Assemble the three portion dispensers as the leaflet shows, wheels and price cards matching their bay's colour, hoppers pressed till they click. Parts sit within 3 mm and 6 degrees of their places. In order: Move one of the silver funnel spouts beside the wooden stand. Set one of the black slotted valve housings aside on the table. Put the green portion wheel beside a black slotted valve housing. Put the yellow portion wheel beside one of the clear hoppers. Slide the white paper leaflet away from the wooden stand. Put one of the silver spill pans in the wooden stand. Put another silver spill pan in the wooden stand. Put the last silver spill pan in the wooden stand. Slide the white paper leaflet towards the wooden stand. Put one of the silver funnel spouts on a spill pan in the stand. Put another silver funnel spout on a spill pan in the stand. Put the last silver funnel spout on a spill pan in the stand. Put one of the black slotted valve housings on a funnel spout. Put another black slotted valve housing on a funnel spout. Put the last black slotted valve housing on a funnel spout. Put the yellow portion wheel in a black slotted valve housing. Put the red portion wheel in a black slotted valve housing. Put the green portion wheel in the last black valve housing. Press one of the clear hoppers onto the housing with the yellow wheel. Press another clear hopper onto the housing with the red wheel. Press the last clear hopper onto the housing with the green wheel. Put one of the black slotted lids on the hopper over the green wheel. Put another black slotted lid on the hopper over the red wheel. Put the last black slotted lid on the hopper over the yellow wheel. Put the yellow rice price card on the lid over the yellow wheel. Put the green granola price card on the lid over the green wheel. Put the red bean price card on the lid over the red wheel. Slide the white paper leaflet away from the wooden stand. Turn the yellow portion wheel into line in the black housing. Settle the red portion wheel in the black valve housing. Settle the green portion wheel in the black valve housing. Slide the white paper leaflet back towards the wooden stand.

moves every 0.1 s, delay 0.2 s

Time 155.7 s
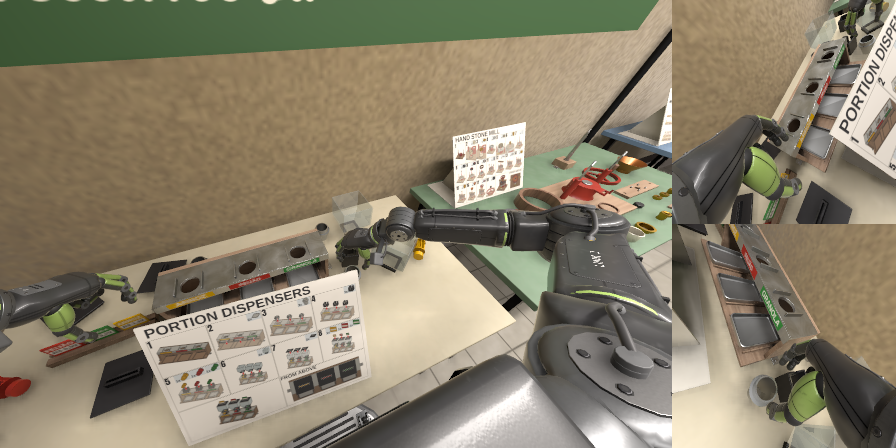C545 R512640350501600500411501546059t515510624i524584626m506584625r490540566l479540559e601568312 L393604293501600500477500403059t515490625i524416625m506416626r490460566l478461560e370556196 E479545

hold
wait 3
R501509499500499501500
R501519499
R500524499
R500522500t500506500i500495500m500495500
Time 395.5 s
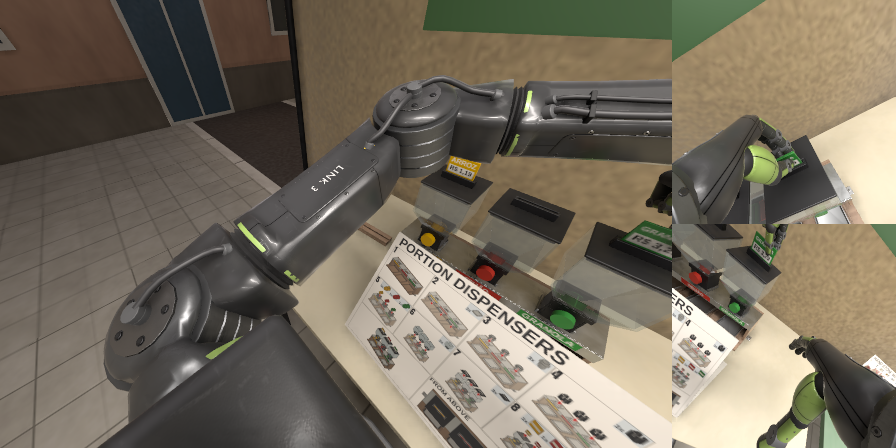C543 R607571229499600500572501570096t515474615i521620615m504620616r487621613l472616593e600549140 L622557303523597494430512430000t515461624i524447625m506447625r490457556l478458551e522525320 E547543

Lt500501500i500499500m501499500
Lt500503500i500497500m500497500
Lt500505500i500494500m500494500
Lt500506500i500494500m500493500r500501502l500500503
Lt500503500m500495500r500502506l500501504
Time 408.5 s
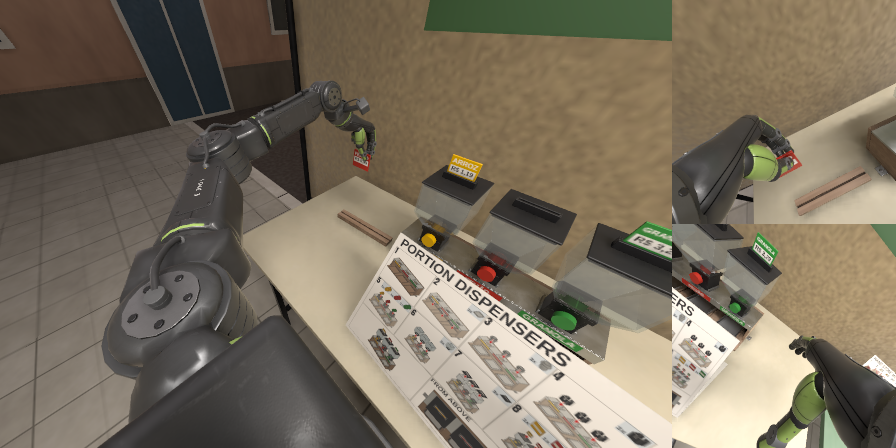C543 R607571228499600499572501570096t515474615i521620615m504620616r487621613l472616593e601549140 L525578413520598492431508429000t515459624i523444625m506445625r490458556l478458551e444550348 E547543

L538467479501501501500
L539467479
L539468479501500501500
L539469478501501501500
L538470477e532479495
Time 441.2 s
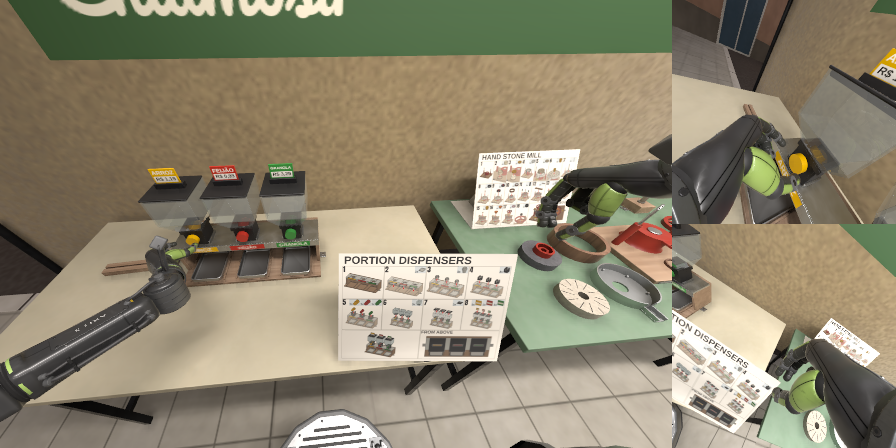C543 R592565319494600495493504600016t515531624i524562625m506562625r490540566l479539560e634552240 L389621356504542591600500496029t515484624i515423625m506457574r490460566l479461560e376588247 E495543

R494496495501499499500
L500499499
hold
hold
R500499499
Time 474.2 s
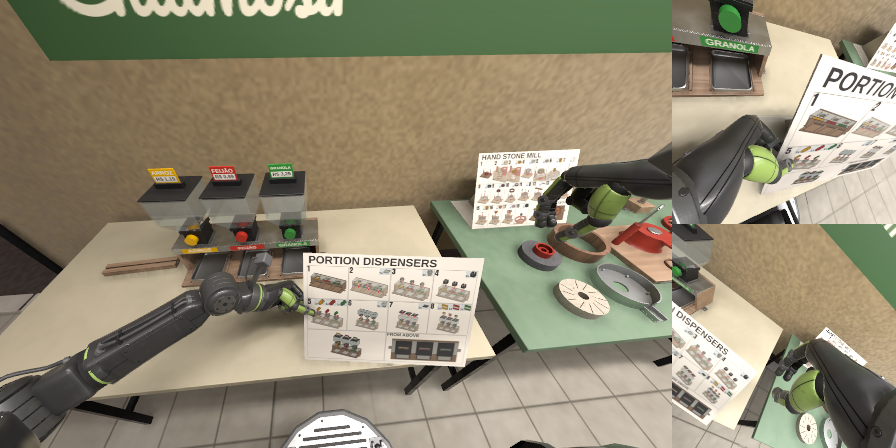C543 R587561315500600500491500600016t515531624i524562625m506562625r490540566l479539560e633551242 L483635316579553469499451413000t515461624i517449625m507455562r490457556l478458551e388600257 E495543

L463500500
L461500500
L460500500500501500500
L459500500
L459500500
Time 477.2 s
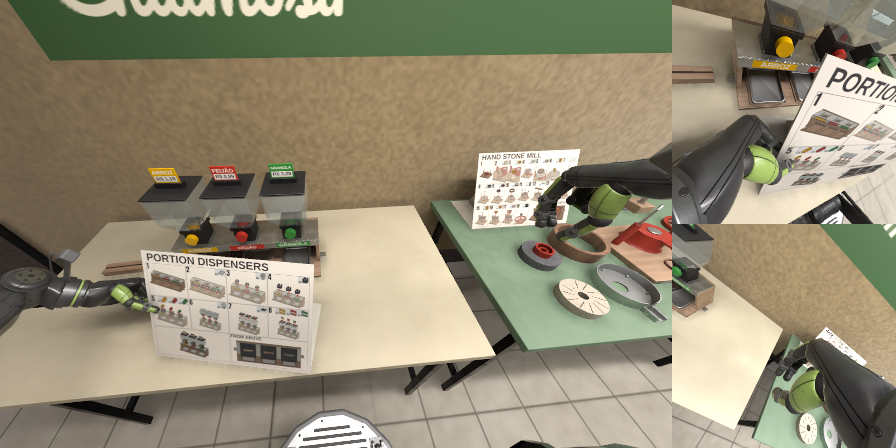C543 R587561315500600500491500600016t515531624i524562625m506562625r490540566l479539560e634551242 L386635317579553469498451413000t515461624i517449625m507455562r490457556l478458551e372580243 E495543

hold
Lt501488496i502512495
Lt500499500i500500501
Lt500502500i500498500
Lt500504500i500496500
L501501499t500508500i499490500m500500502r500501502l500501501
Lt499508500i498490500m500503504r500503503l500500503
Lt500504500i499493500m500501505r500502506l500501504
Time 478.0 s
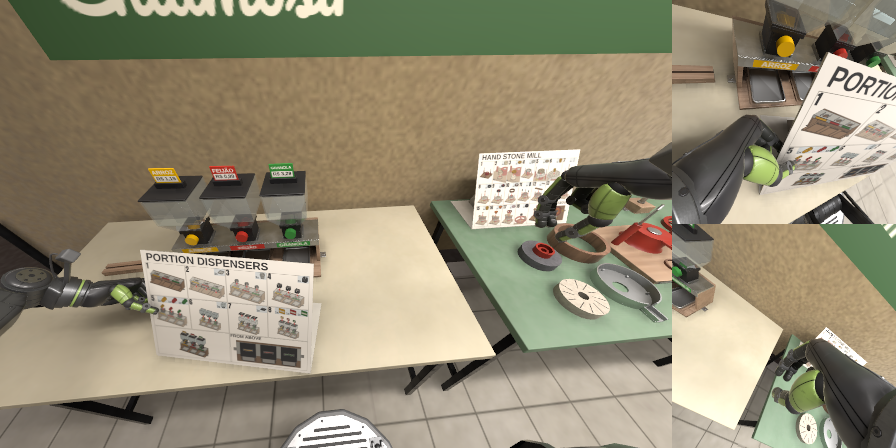C543 R587561315500600500491500600016t515531624i524562625m506562625r490540566l479539560e634551242 L386635317579553469498451413000t515465624i517446625m507455562r490457556l478458551e372580243 E495543

Lt500499500m500501508r500501504
Lt500498500l501502504
Lm499500505r500500502
Lr500500502l501501503
Lm500500502r500500502
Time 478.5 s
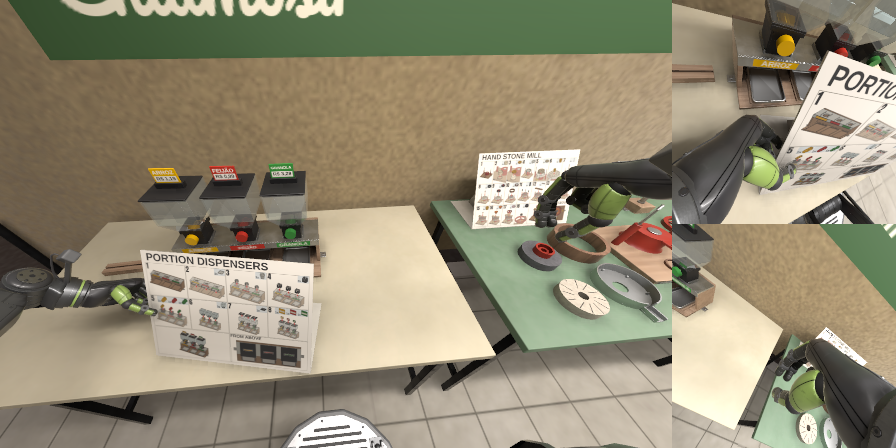C543 R587561315500600500491500600016t515531624i524562625m506562625r490540566l479539560e634551242 L386635317579553468498451413007t515469625i516438625m507457572r490459561l478460557e372580243 E495543

Lr500500502l500500502
Lm500500501r500500502
Lr500500502
L501499500
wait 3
Rt500488500i500512500m500512500 L493497501
Rt500482500i500517500m500517500 L485495502
Ri500515500 L479493504
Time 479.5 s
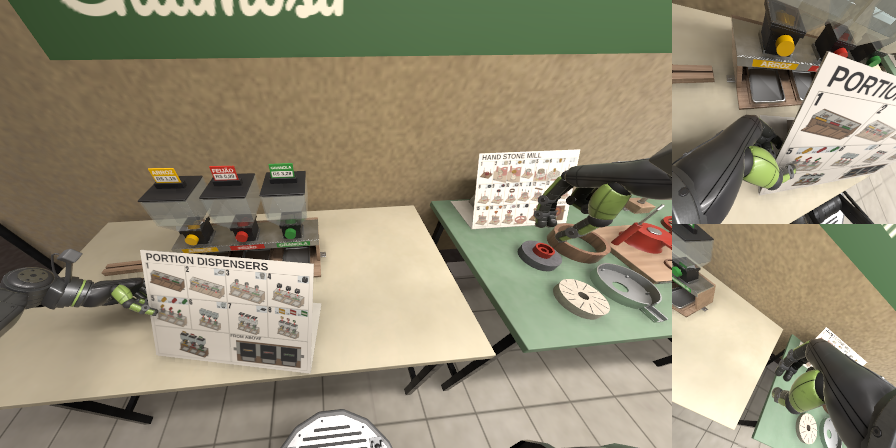C543 R587561315500600500491500600016t515531624i524562625m506562625r490540566l479539560e634551242 L386635318579553468498451413007t515469625i516438625m506457574r490460566l478461560e372580243 E495543

L475490505t500506500i499494500
L475482504t500517500i499483500
L477474503
L480466502500500500500i500489500
L482461501
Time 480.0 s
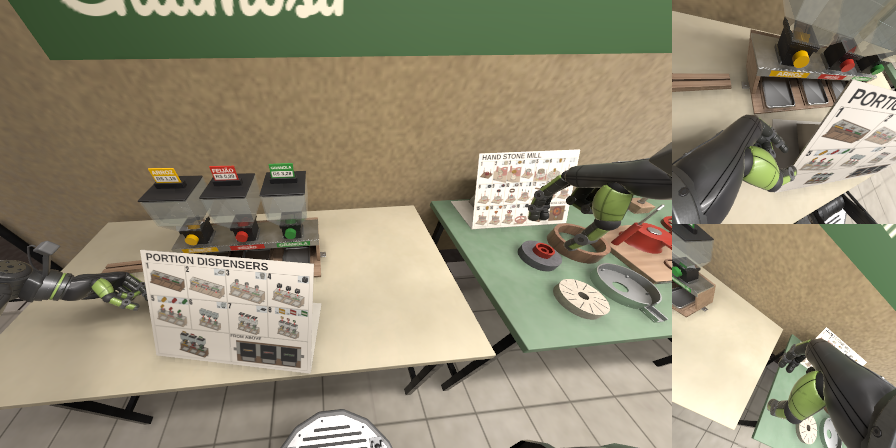C543 R587561315500600500491500600050t515514624i524579626m506579625r490540566l479539560e634551242 L375630320579553469498451413016t515475625i515431625m506457574r490460566l478461560e374580251 E495543

L484461500
L485464500
L489471500
L492478500
L495486500
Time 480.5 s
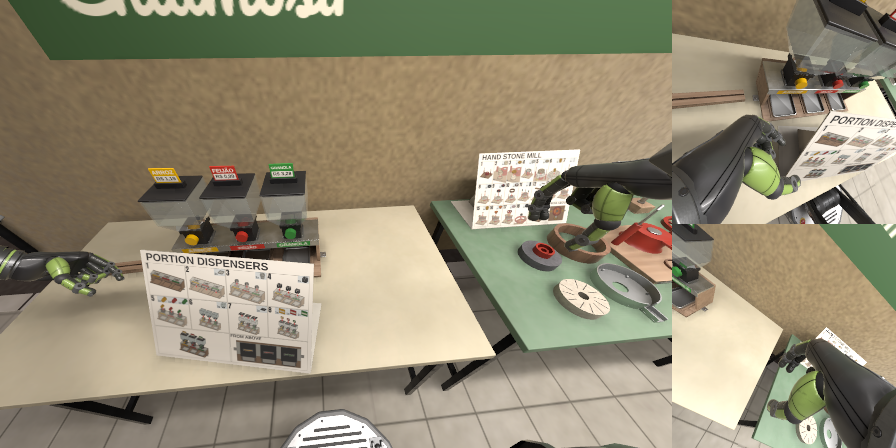C543 R587561315500600500491500600051t515513624i524579626m506579625r490540566l479539560e634551242 L364610321579553469498451413032t515486625i515421625m506457574r490460566l478461560e375569260 E495543

L498491499
L500495499
L500498499
hold
hold
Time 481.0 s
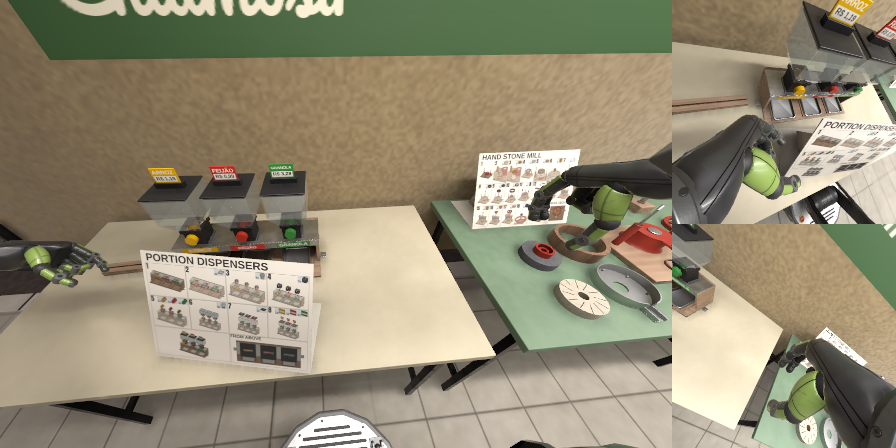C543 R587561315500600500491500600051t515513624i524579626m506579625r490540566l479539560e634551242 L361604321579553469498451413032t515486625i515421625m506457574r490460566l478461560e375566263 E495543

hold
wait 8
R501499498
hold
hold
hold
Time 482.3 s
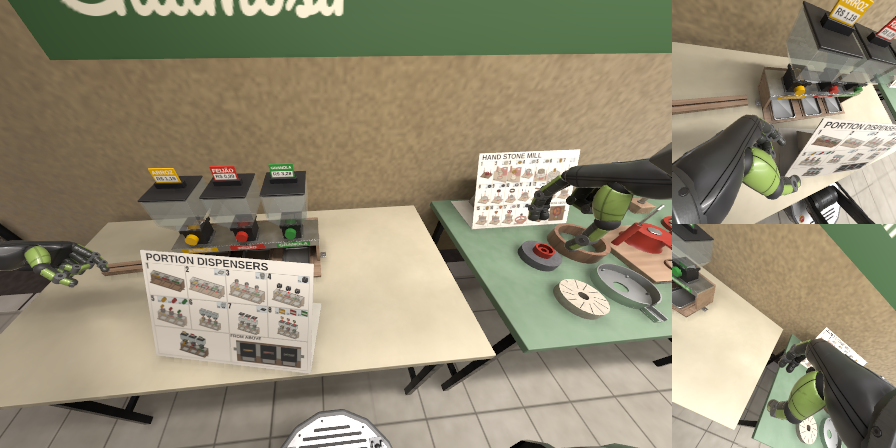C543 R587561315500600500491500600051t515513624i524579626m506579625r490540566l479539560e634551242 L361605321579553468498451413032t515486625i515421625m506457574r490460566l478461560e375566263 E495543

hold
hold
hold
hold
hold
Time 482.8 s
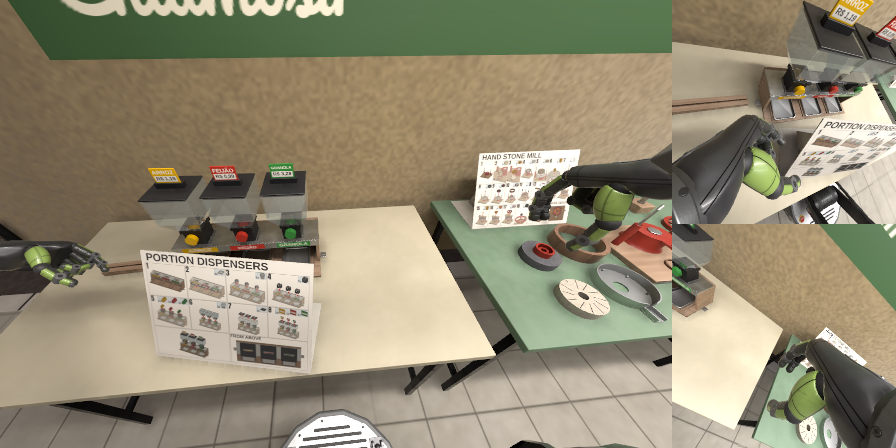C543 R587561315500600500491500600051t515513624i524579626m506579625r490540566l479539560e634551242 L361605321579553468498451413032t515486625i515421625m506457574r490460566l478461560e375566263 E495543

hold
hold
hold
hold
hold
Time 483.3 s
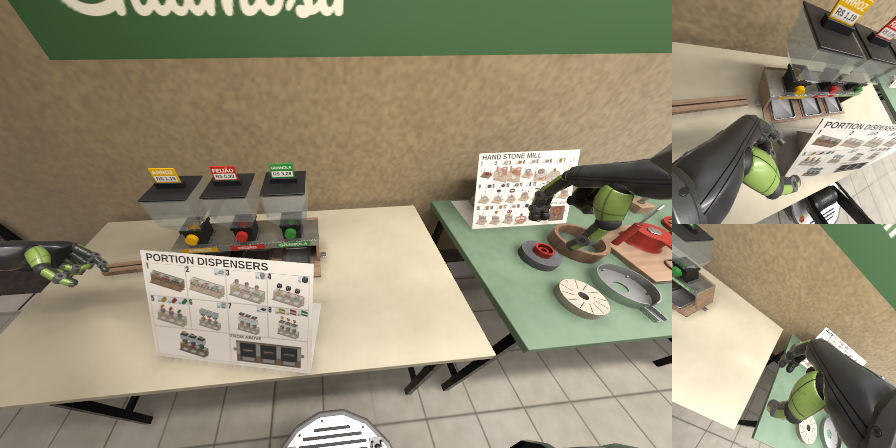C543 R587561315500600500491500600051t515513624i524579626m506579625r490540566l479539560e634551242 L361605321579553468498451413032t515486625i515421625m506457574r490460566l478461560e375566263 E495543

done
